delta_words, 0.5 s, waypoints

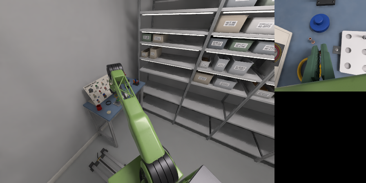R -266 881 1127, 14 68 72, 98 0 -20, 6. Base. Camera 939, 0 61 79, 100 0 0

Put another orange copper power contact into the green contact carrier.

R left 21 up 58 near 98 cw 17 tipright 1 close 6 B500500500
